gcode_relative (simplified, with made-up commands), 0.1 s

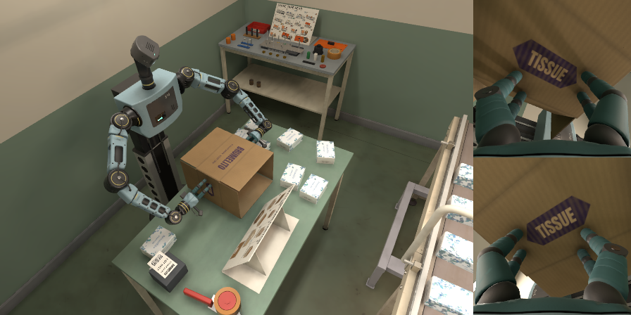R 458 -155 137, 6 100 0, -51 3 -86, 85, tips 19 -51 131, 19 50 131, -19 50 131, -19 -52 131. L 478 183 137, -6 -100 0, 50 -3 86, 87, tips 19 51 131, 19 -52 131, -19 -51 131, -19 50 131. Base. Camera 1190 -833 1338, -42 56 -72, 83 55 -6

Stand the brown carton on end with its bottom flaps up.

T1 G91 G1 X1.3 Y-1.7 Z17.1 A0.5 B2.8 C0.5 S84.6
T1 M100 (ring) 0.0 1.3 1.0
T2 G91 G1 X-1.6 Y-1.1 Z17.2 A0.5 B2.8 C0.5 S84.0
